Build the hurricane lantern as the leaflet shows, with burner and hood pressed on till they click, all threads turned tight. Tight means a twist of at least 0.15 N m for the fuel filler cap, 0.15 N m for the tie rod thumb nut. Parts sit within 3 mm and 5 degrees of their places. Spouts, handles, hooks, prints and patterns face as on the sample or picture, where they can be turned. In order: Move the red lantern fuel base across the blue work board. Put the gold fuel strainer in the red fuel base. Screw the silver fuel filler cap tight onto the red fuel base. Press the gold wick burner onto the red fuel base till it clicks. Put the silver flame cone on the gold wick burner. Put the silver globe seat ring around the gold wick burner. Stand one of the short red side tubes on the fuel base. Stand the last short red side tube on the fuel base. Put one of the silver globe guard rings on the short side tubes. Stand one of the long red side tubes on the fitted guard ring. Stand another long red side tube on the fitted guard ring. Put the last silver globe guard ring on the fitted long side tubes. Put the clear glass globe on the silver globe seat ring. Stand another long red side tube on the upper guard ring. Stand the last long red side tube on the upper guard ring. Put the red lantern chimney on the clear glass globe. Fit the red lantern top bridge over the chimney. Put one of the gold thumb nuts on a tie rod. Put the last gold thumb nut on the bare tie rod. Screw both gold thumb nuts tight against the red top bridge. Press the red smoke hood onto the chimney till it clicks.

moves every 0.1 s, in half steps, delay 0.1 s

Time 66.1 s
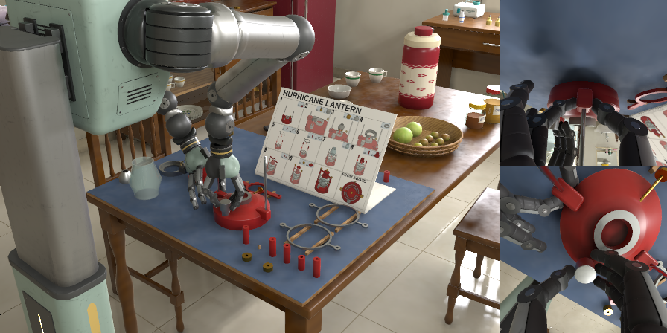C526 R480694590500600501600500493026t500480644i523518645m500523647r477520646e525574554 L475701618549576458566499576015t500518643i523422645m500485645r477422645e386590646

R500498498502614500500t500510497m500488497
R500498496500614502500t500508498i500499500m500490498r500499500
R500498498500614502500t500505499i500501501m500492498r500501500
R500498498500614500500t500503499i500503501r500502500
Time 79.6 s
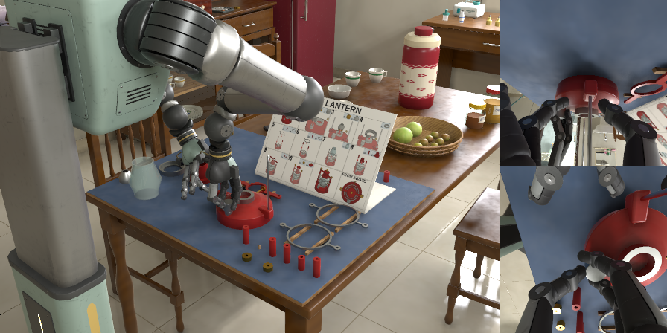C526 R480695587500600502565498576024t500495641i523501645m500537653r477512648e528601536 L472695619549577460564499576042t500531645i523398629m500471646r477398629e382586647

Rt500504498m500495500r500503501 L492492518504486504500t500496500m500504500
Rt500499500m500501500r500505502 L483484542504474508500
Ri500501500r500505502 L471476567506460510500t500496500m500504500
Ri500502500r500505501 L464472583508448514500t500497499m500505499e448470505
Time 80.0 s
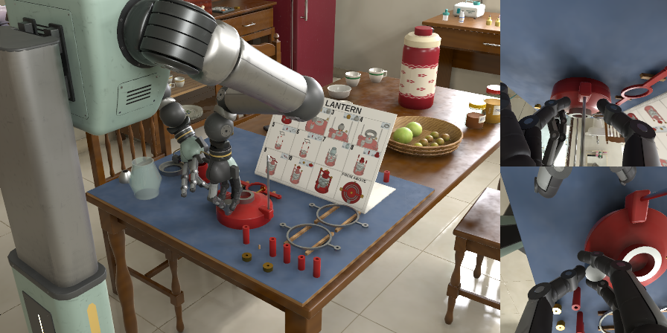C526 R480695587500600502565499576026t500494641i523501645m500538653r477510647e528601536 L471693624551579466556499583037t500528645i523398629m500474646r477398629e378584648

Rt500500499m500502500r500506501 L460468595508440518500t500486496i500504503m500521493r500502502e452468503
Rt500498499i500504500m500505499r500508500 L464466597506440518500t500498501i500499500m500501501r500500499e464472501
Rt500491501i500510501m500501498r500513500 L472470601504438520500t500493499i500501501m500509498r500501501e486476504
R502498498t500483503i500517502m500496496r500515499 L484476604502436520500t500504502i500497498m500491504r500498498e516480508
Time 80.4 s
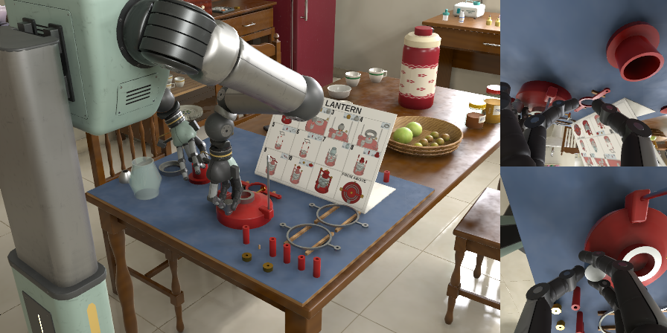C526 R481695587500600501565499576028t500492641i523503645m500538652r477513648e528601536 L462687645550586492517500599016t500520643i523400631m500486643r477399631e367578648

R502480498t500481504i500519502m500493495r500516499e504486508 L506486604498436520500m500493502e548492509
R502460496500496500500t500482503i500518501m500494494e512466516 L528492607496436520500i500499499
R506460486498486498500t500485501i500515500m500498495r500507499e518456516 L538498603494438520500
R513468474496474496500i500511500m500501498r500503500e520452514 L542498601494440520500
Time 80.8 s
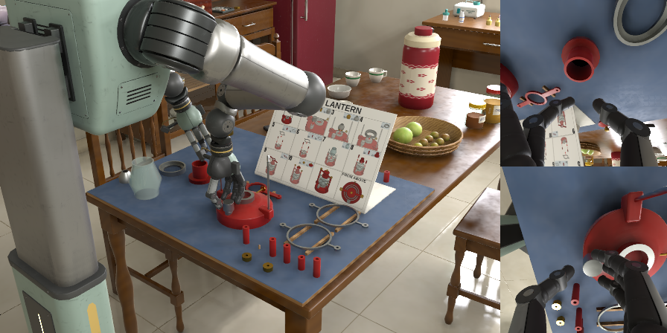C526 R481691588500600501564499576042t500475644i523522647m500534647r477530647e530598537 L463684670535593511468501595027t500523645i523397629m500478646r477399631e375575650

R521480460496456496500t500495500i500506500m500502501e524438514 L540498589492446516500t500501500
R529488449496440494500m500500502e528434509 L535500573492452512500
R535490443496432490500e526452497 L525500555494464510500
R535490441496430490500m500498501e526470483 L515498534496478506500
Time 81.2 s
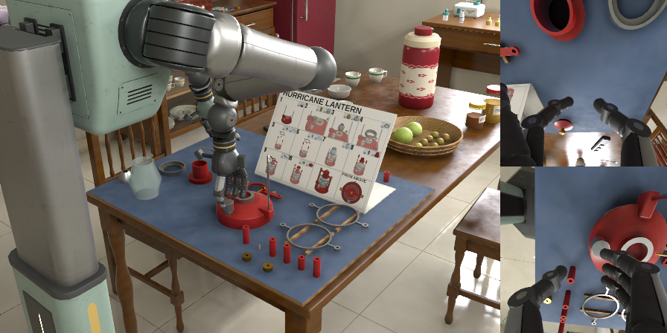C526 R485686580504600499537499593051t500466645i523532647m500535646r477533647e535585540 L471684691518597515432501573029t500524645i523398629m500477647r477399631e400578648

R535490439498428490500e529474475 L508496516498488502500
R535490439500428490500e533472469
R535488439502426490500 L498498496
R535486441502428490500e539484445 L498498498502500500500
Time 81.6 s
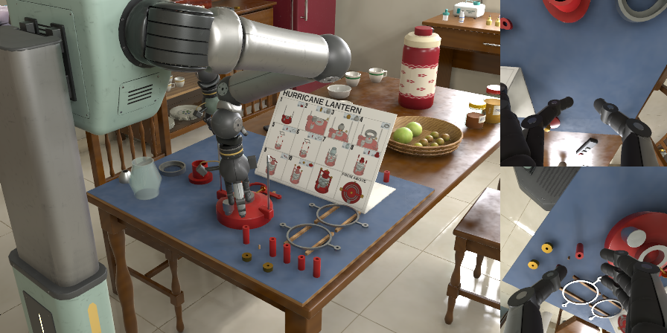C526 R494684567512599503483499598049t500466645i523532647m500533646r477533647e541578534 L473684696514598514425501566029t500524645i523397629m500477647r477399631e409579645

R541480449504428490500e543480429
R549470455504428492500
R559456467506428492500
R562446477508428494500
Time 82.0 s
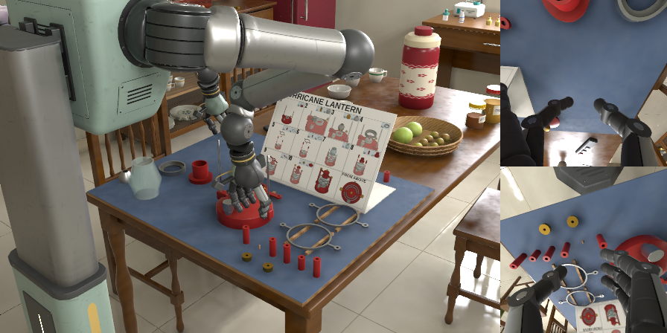C526 R503679556515598514433500574049t500466645i523532647m500533646r477533647e551573519 L473684696514598515424501566029t500524645i523397629m500477647r477399631e409579645

R564438481508428496500
R564436483508428496500
R564436485510428496500
R566434487510426498500e487474348
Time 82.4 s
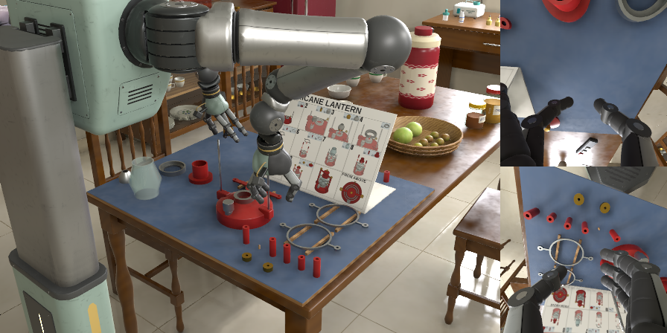C526 R519665552507596527403500523049t500466645i523532647m500533646r477533647e558558478 L473684696514598515425501566029t500524645i523397629m500477647r477399631e409579645

R564436487510428500500
R562442487510432500500
R554450491508442500500
R540462493504456502500
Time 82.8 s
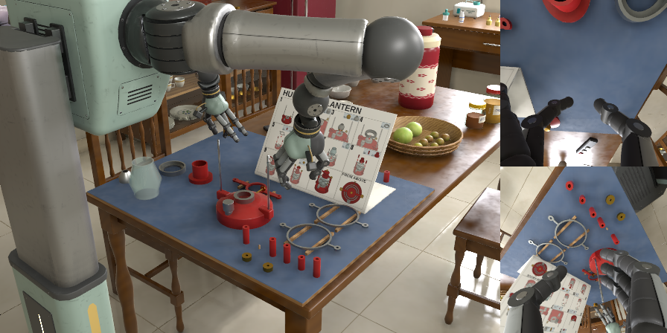C526 R533651549490593534404501471049t500466645i523532647m500533646r477533647e553555456 L473684695514598515425501566029t500524645i523397629m500477647r477399631e410579645

R524484496502472502500
R512502498502486500500
R504506498
R498502498500498500500
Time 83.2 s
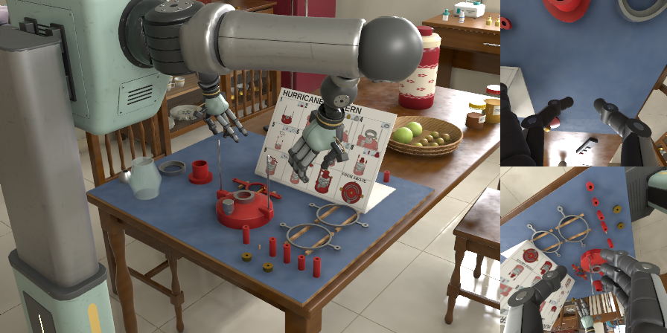C526 R538649548483593533411500454049t500466645i523532647m500533646r477533647e552554455 L474684696514598515425501566029t500524645i523397629m500477647r477399631e410579645

hold
hold
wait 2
R496498500
R494498500 L496498496
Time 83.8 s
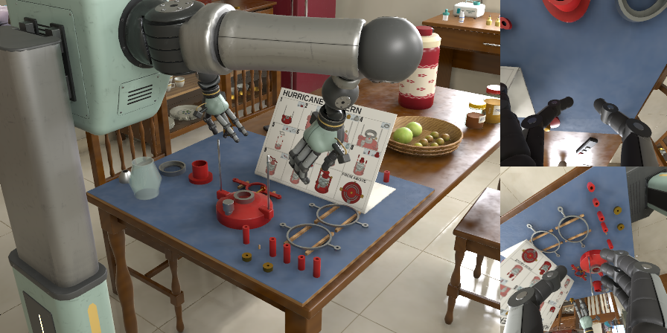C526 R538649548483593533411500454049t500466645i523532647m500533646r477533647e552555455 L473684696514598515425501566029t500524645i523397629m500477647r477399631e409579645

hold
hold
L496498500
R498500500
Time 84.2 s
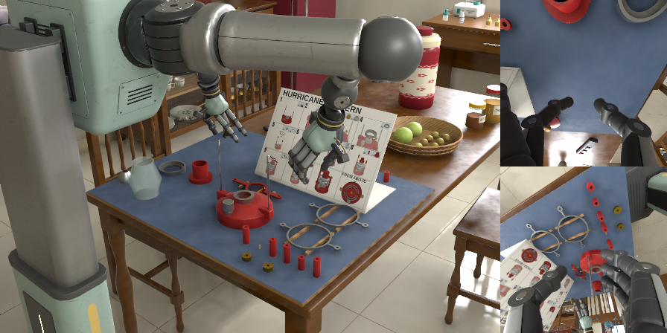C526 R538649548483593533411500454049t500466645i523532647m500533646r477533647e552555455 L473684695514598515425501566029t500524645i523397629m500477647r477399631e409579645

B501501500
B507505500
B517512500
B527520500
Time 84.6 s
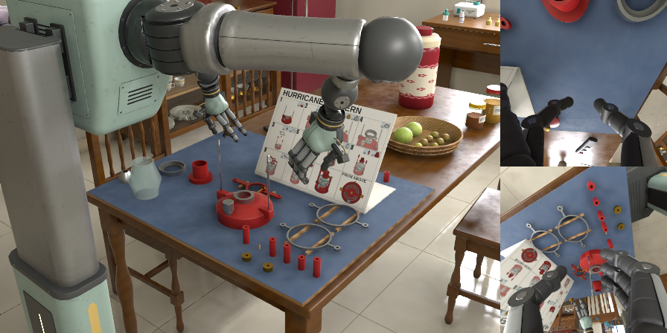C526 R538649549483593534411500454049t500466645i523532647m500533646r477533647e552555456 L473683696514598515425500566029t500524645i523397629m500477647r477399631e409579646

B536527501
B542531501
B546533501
B548535500
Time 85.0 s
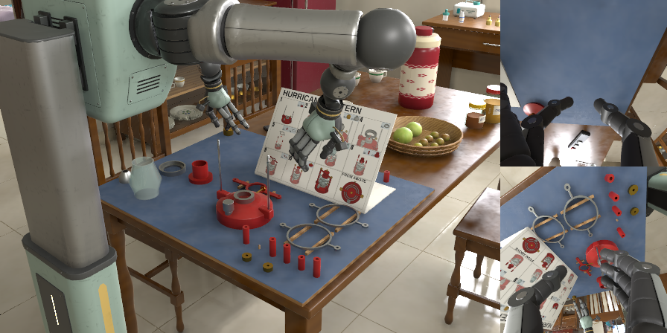C526 R540649569483593533411500453049t500466645i523532647m500533646r477533647e555555476 L475684715514598515424501566029t500524645i523397629m500477647r477399631e411580664

L498494494 B547535500
B545533501
B540530501
B534525501
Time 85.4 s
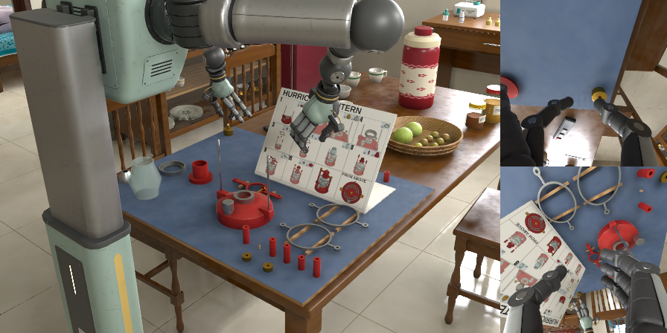C526 R542649595483593533412500453049t500466645i523532647m500533646r477533647e556555501 L477684742514598515424501565029t500524645i523397629m500477647r477399631e412579691

B526519500
B518513500
B508506500
hold
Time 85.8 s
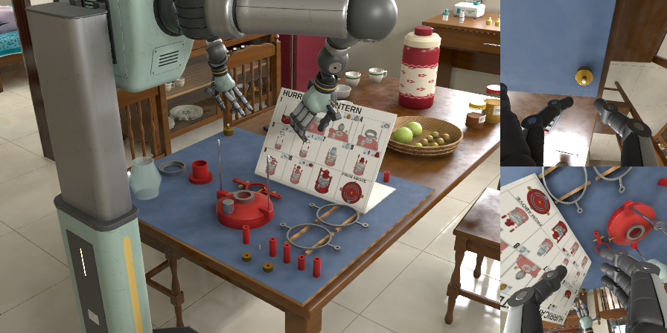C526 R543649611483593533412500453049t500466645i523532647m500533646r477533647e558555517 L478684758514598515424501565029t500524645i523397629m500477647r477399631e413579707

hold
hold
hold
hold
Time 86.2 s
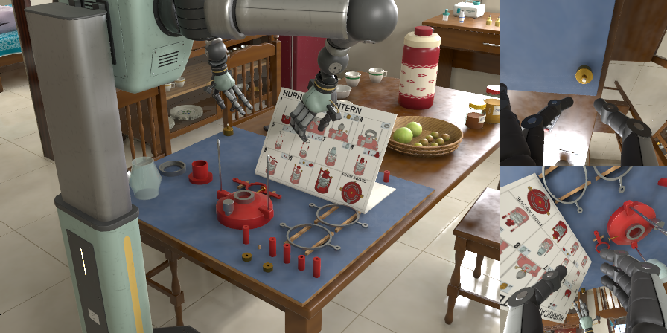C526 R543649609483593534412500453049t500466645i523532647m500533646r477533647e558555517 L477683756514598515424501565029t500524645i523397629m500477647r477399631e413579707

R498498504
hold
hold
hold
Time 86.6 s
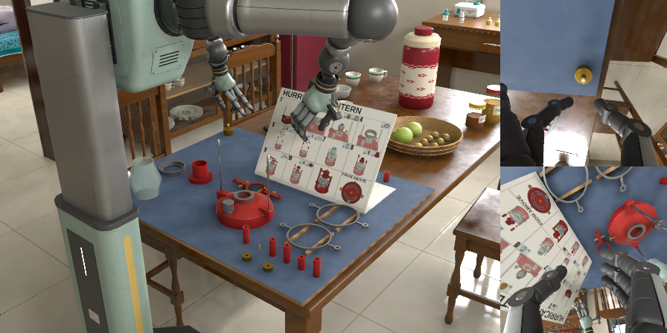C526 R543649611483593533412500453049t500466645i523532647m500533646r477533647e558555517 L478684757514598515424501565029t500524645i523397629m500477647r477399631e414579707

L498514494
L498532492
L498536492
L498528496
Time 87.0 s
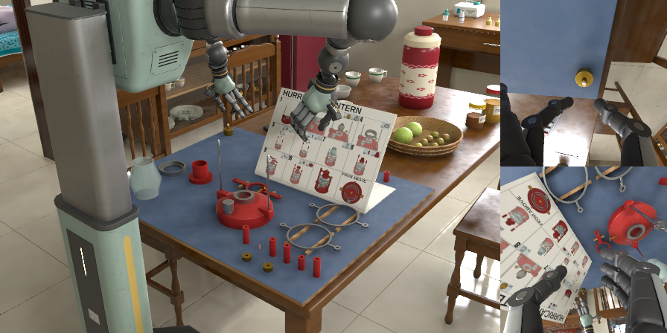C526 R543649610483593533412500453049t500466645i523532647m500533646r477533647e558555517 L478688756514598515424501565029t500524645i523397629m500477647r477399631e416583705

L496514498
hold
hold
hold
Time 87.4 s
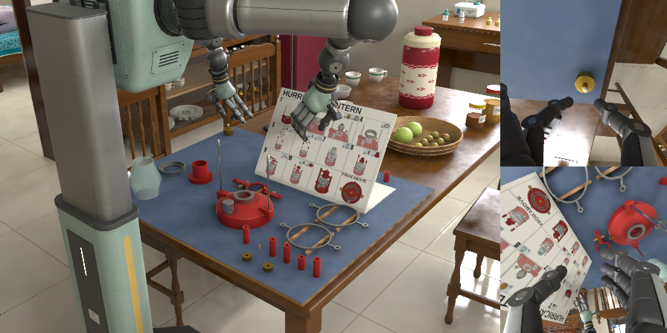C526 R543649610483593533412500453049t500466645i523532647m500533646r477533647e558555517 L478691756514598515424501565029t500524645i523397629m500477647r477399631e416584704

L498522498
L498546498
L496548496
L498534498
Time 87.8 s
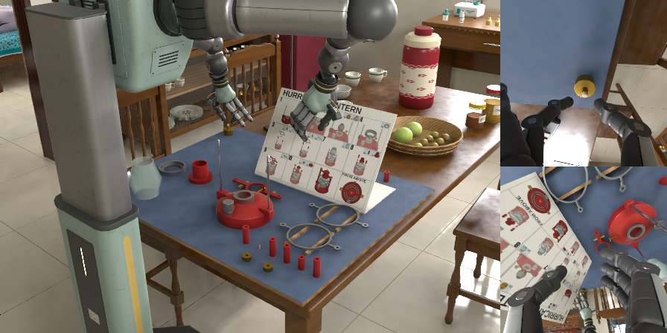C526 R543649610483593533412500453049t500466645i523532647m500533646r477533647e558555517 L478698756514598515424501565029t500524645i523397629m500477647r477399631e422590699

L496518498
hold
hold
hold
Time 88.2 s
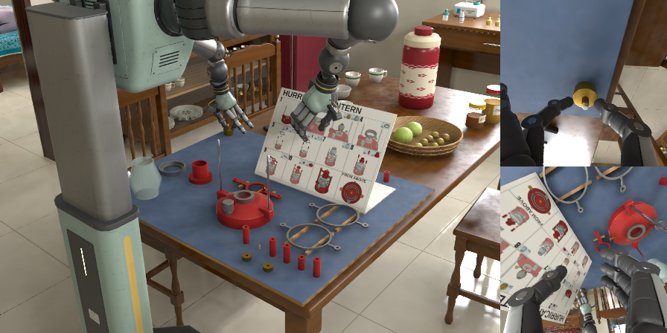C526 R543649610483593533412500453049t500466645i523532647m500533646r477533647e558555517 L478702756514598515424501565029t500524645i523397629m500477647r477399631e425592697

hold
hold
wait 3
Lt500496500m500503500r500498498
Lt500495500m500505500
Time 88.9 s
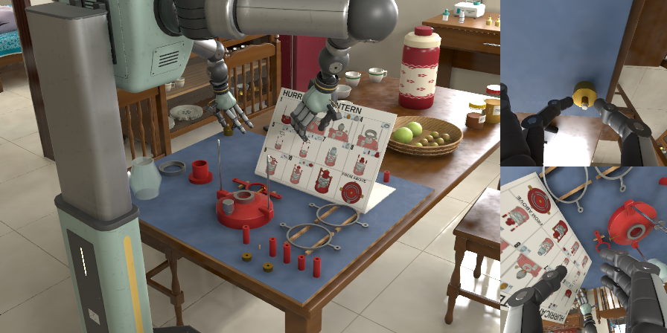C526 R543649610483593533412500453049t500466645i523532647m500533646r477533647e558555517 L478702756514598515424501565029t500524645i523397629m500477647r477399631e424592697

L496496496t500495500m500505500
Lt500495500m500505500
L496496498t500495500m500505500
Lt500499500m500501500
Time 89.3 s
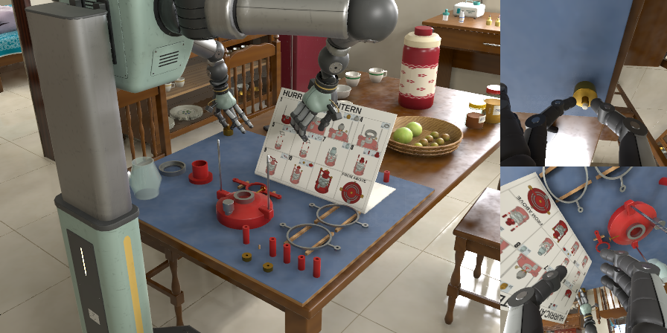C526 R543649610483593533412500453049t500466645i523532647m500533646r477533647e558555517 L478701756514598515424501565020t500519645i523397629m500482647r477400631e424592697

Lt500495498i500502502m500509497r500499499
Lt500490496i500506505m500517493r500502501
Lt500486494m500522490r500505504
Lt500488495i500506505m500519492r500506504
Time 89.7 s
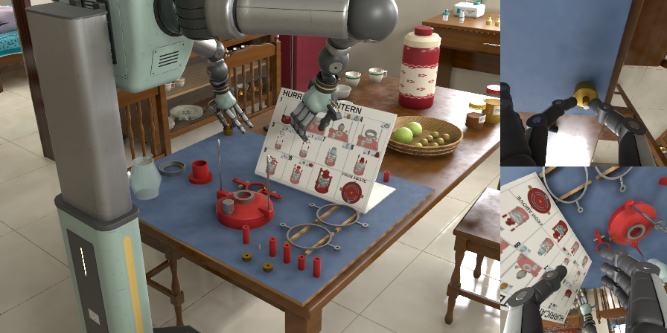C526 R543649610483593533412500453049t500466645i523532647m500533646r477533647e558555517 L478701756514598515424500565009t500516644i523401632m500489645r477403634e424592697

Lt500489496i500506505m500513494r500504503
Li500507505m500514494r500502502
Li500507505
Li500506504m500515494r500501500
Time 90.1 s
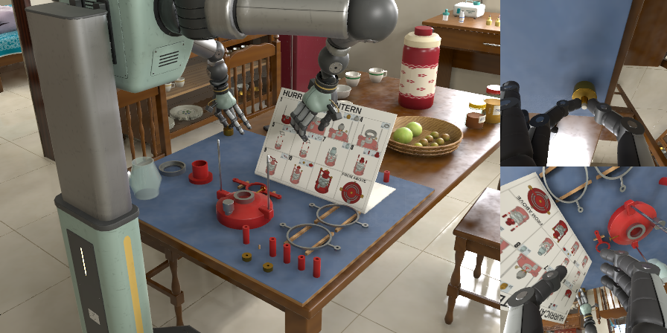C526 R543649610483593533412500453049t500466645i523532647m500533646r477533647e558555517 L478701756514598515424501565006t500514643i523408638m500490644r477410640e424592697

Li500506504
L496488494t500489496r500503502
L496474490500502500500m500516493r500505503
L500466478500506500500
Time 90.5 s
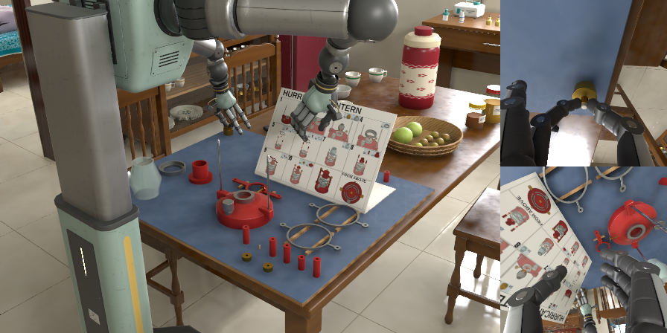C526 R543649610483593533412500453049t500466645i523532647m500533646r477533647e558555517 L478699756514598515425500566005t500513644i523415642m500490645r477413641e421589700

L505468454500512500500
L513468428500518500500
L518466406498522500500r500502501
L522462392498526502500
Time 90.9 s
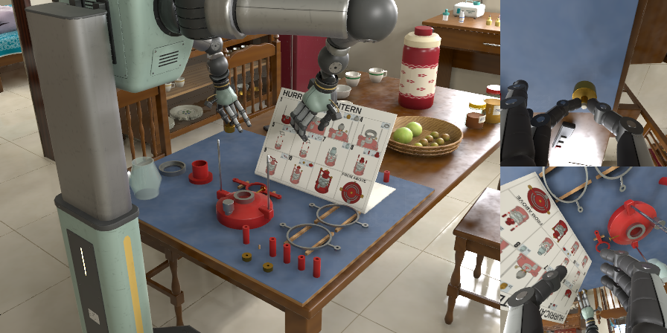C526 R543649610483593533412500453049t500466645i523532647m500533646r477533647e558555517 L481692741515598513433500575005t500513644i523415642m500490645r477417643e410584706

L524460390498526502500e490476510
L522462390498526500500e500476508
L522462390498526500500
L520462392498526502500
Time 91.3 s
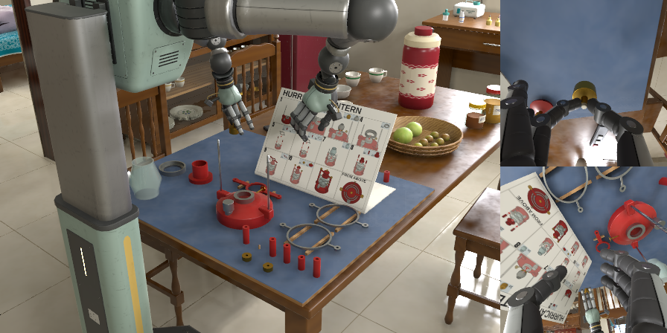C526 R543649610483593533412500453049t500466645i523532647m500533646r477533647e558555517 L485685720516598510447500585005t500513644i523415642m500490645r477418644e408580708

L524458390498528502500
L524462392498528502500
L524462390498528502500
L522460392498526502500
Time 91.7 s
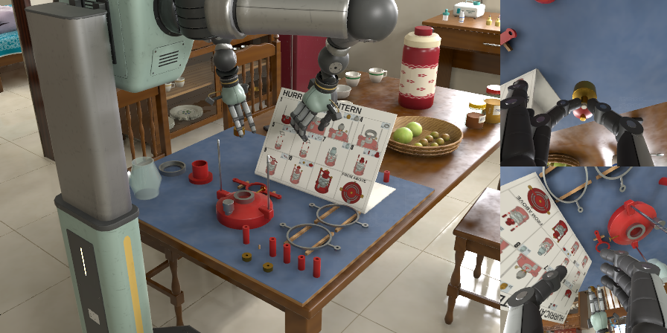C526 R543649610483593533412500453049t500466645i523532647m500533646r477533647e558555517 L491677696516598506466500594005t500513644i523415642m500490645r477418644e412577708

L522460392498526502500e552486485
L520464398500524500500e552486483
L516468412500520500500
L511476432498516502500
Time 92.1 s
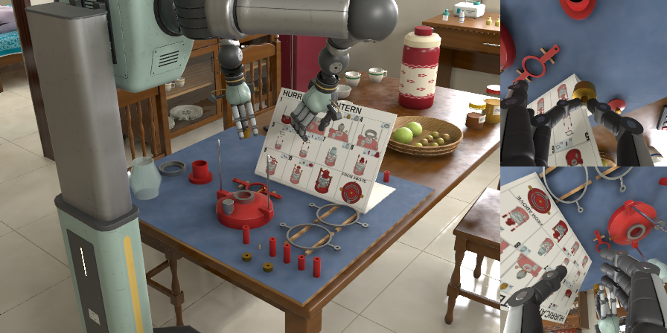C526 R543649610483593533412500453049t500466645i523532647m500533646r477533647e558554517 L496669673516599503485500599005t500513644i523415642m500490645r477418644e422575705

L509482450498514502500
L505488472
L500494488
hold
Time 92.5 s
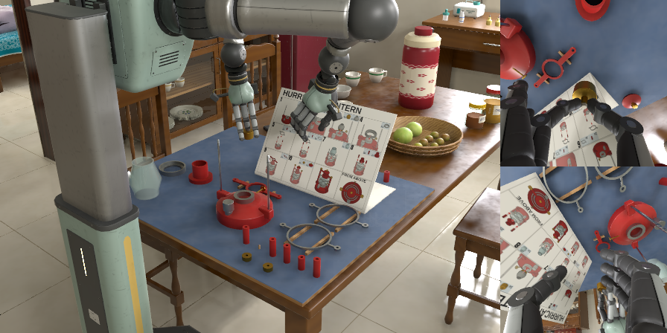C526 R543649610483593533412500453049t500466645i523532647m500533646r477533647e558554517 L498666663515599501492500600005t500513644i523415642m500490645r477418644e429574702

hold
hold
L496498500500502500500
B498498500
B490493500
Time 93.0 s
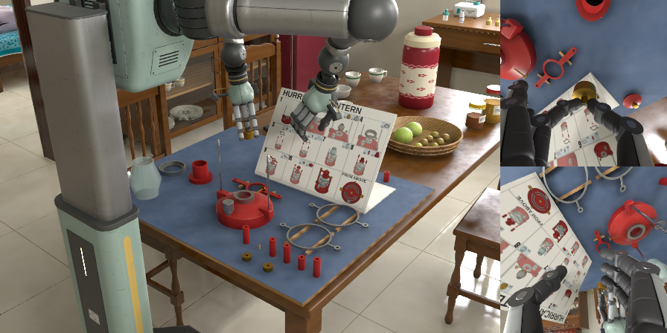C526 R543649610483593533412500453049t500466645i523532647m500533646r477533647e558554517 L498666663515599501493500600005t500513644i523415642m500490645r477418644e429574702

B480485500
B470477501
B462471501
B456467500
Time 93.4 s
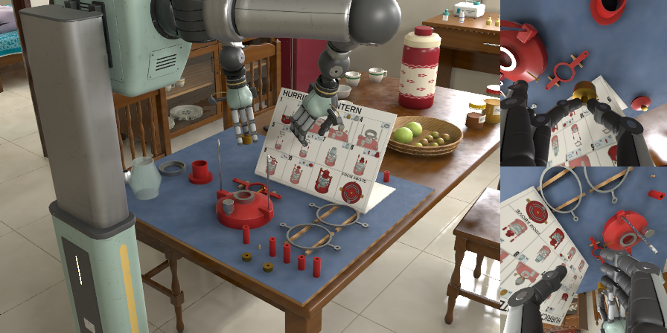C526 R542649599483593533412500453049t500466645i523532647m500533646r477533647e557554507 L496666651515599500493501600005t500513644i523415642m500490645r477418644e428574692

B451463500
B450462500
B453464501
L498500504 B456467500
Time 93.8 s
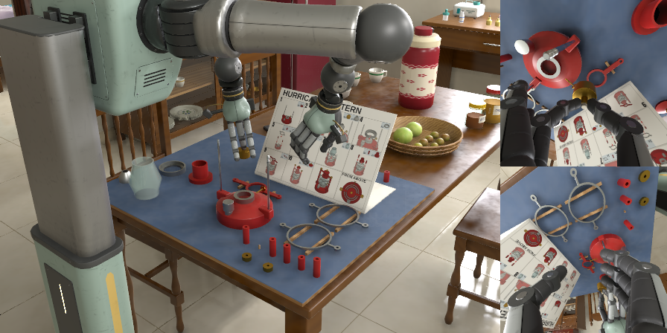C526 R540649571483593533412500453049t500466645i523532647m500533646r477533647e556554482 L495666624515599501493500600005t500513644i523415642m500490645r477418644e426574666

B462472500
B470477500
B479483501
B488491500
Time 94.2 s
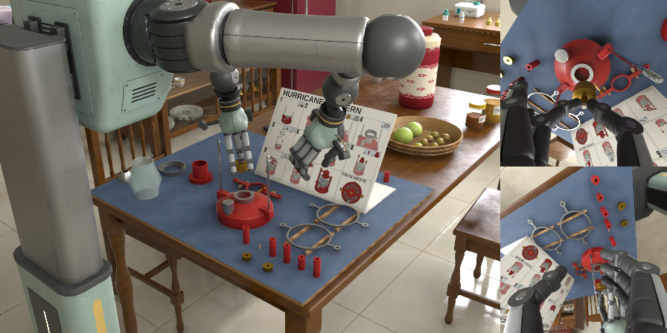C526 R539649550483593533412500453049t500466645i523532647m500533646r477533647e554554458 L493666603515599501493500600005t500513644i523415642m500490645r477418644e424574642

hold
hold
hold
hold
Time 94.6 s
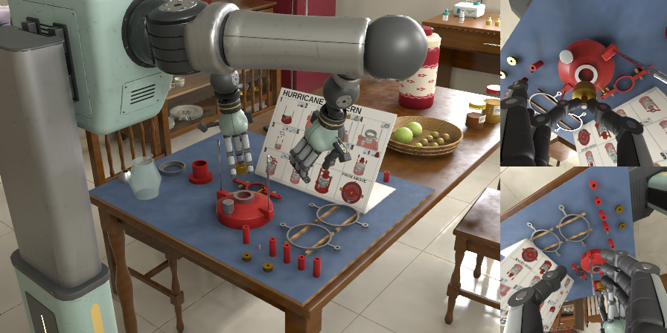C526 R539649551483593533412500453049t500466645i523532647m500533646r477533647e554554457 L493667603515599500493501600005t500513644i523415642m500490645r477418644e424574641

hold
L498516494
R496498500 L498538498
L496552502
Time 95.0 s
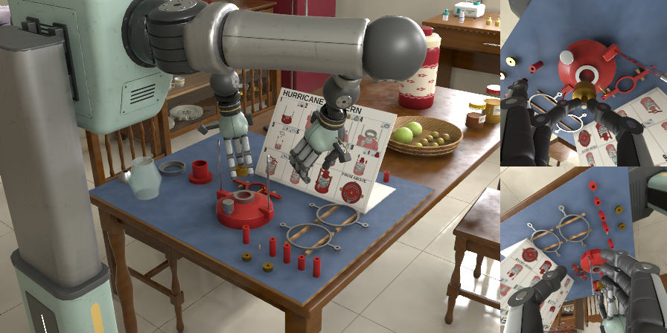C526 R539649549483593533412500453049t500466645i523532647m500533646r477533647e554554457 L493670602515599501493500600005t500513644i523415642m500490645r477418644e424576640

L496554502
L496546500500500498500
L498532498
L498516498
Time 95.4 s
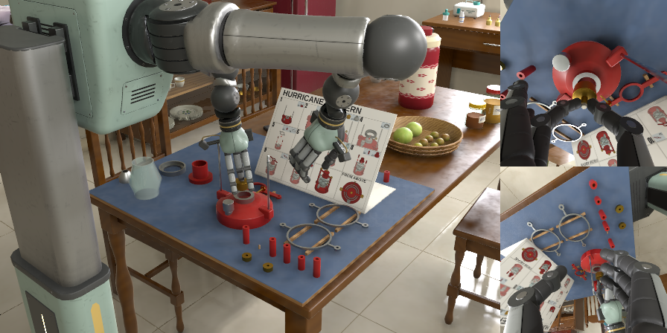C526 R539649550483593533412500453049t500466645i523532647m500533646r477533647e554554457 L493680603516599501493501600005t500513644i523415642m500490645r477418644e424581638

hold
hold
L496498500
hold
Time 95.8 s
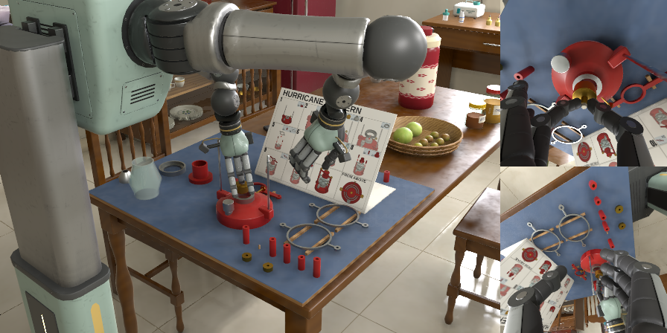C526 R539649550483593533412500453049t500466645i523532647m500533646r477533647e554554457 L493682602516599501493500600005t500513644i523415642m500490645r477418644e424583638

hold
L498498500m500517492r500501500
L498498502
Lr500502501
Lr500503501
hold
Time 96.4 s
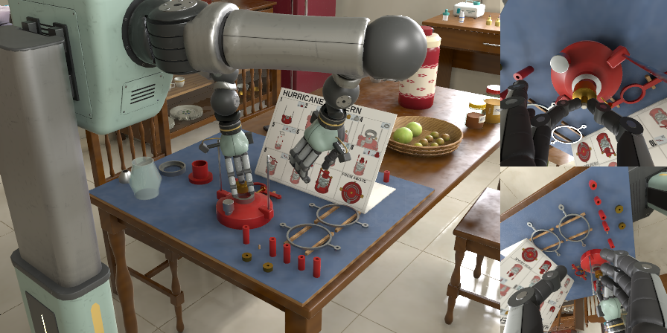C526 R539649550483593533412500453049t500466645i523532647m500533646r477533647e554554457 L493682603516599501493500600005t500513644i523415642m500490645r477420644e424583638

hold
L502498504498498500500
L506498506
L504498504498500500500
hold
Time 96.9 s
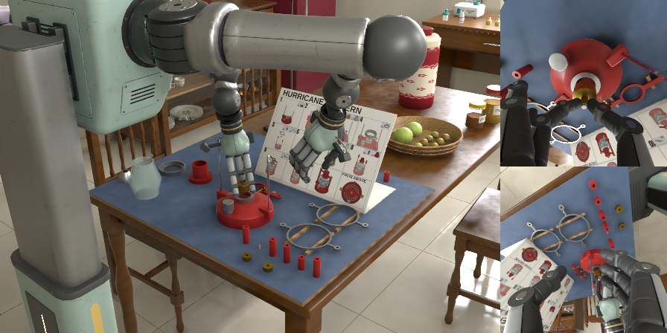C526 R539649550483593533412500453049t500466645i523532647m500533646r477533647e554554457 L495682604516599500492501600005t500513644i523415642m500490645r477422645e424582638

hold
hold
L498504500
L498512500
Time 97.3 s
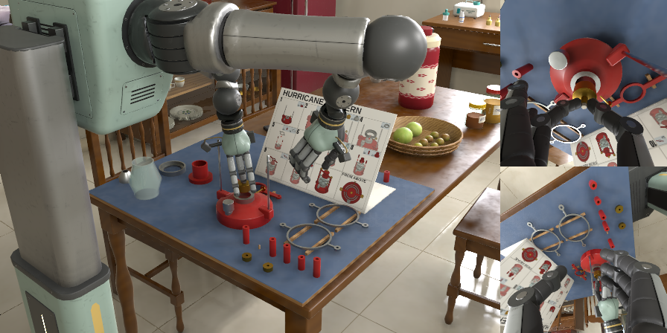C526 R539649550483593533412500453049t500466645i523532647m500533646r477533647e554554457 L495682604516599499492502600005t500513644i523415642m500490645r477422645e424583638

L498514500
L496510500
L496508500
L496508500
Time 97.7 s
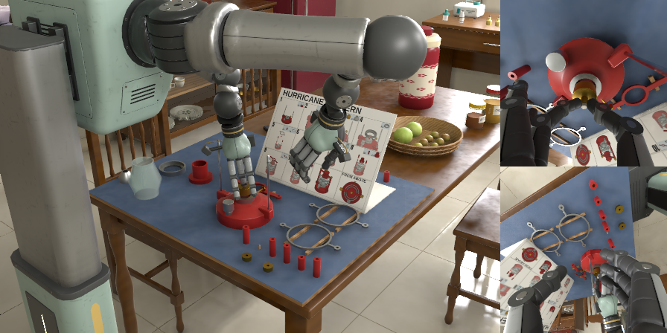C526 R539649550483593533412500453049t500466645i523532647m500533646r477533647e554554457 L495685604516599499492502600005t500513644i523415642m500490645r477422645e424584637

L498508500
L498508500
L498508498
L498508500
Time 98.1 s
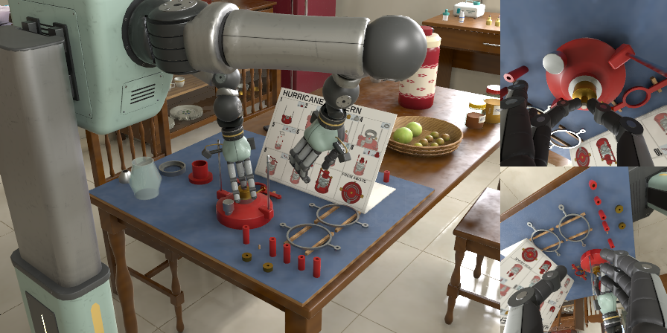C526 R539649550483593533412500453049t500466645i523532647m500533646r477533647e554554457 L495687604516599499492502600005t500513644i523415642m500490645r477422645e424586637

L496510500
L496510500
hold
L498500498500500500500
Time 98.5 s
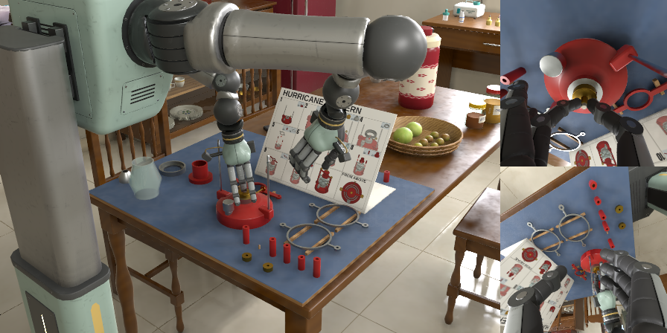C526 R539649550483593533412500453049t500466645i523532647m500533646r477533647e554554457 L495689604516599500492502600005t500513644i523415642m500490645r477422645e424587636

hold
hold
L498506500
L498512500
